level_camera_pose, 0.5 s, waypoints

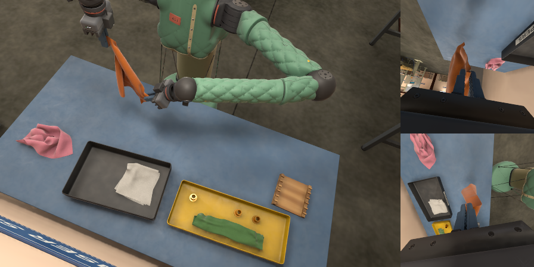R -258 638 644, 0 100 0, 22 0 98, 2. L -130 861 588, -72 64 26, -34 -1 -94, 11. Base. Camera 1089, 8 89 45, 100 -9 0
R436659411500600500522500598002 L468715397428564526466499406011 B500500500

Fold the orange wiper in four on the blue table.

R435659411500600500522500598000 L467715397428564526466499406006
